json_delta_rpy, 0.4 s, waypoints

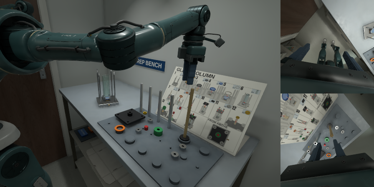R 254 -721 273, 2 0 -100, -95 -30 -2, 40. L 393 137 338, 0 0 -100, 0 -100 0, 110. Base. Camera -299 -676 412, 91 22 -36, 25 -97 3

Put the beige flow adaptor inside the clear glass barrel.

{"right": {"position": {"x": -11.9, "y": -22.1, "z": 0.4}, "rotation": {"roll": 0.1, "pitch": 0.9, "yaw": -3.0}}, "left": {"position": {"x": 0.1, "y": 0.2, "z": -0.1}}}
